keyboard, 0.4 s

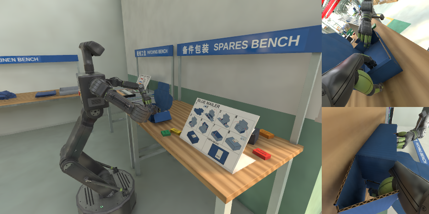R -11 506 1296, 70 59 40, -46 -5 89, 28, tips 15 26 124, 24 68 125, 6 68 126, -10 40 66, -22 39 60. L -157 489 1508, 11 99 -10, -47 14 87, 44, tips 15 -19 124, 23 -79 125, 6 -78 125, -10 -39 66, -22 -39 59. Base. Camera 543, -1 31 95, 100 3 0

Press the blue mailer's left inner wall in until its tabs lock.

R> x14 thumb 0 6 0 index 0 -7 0 middle 0 -8 0 L> x2 index 1 -1 0 middle -1 0 1
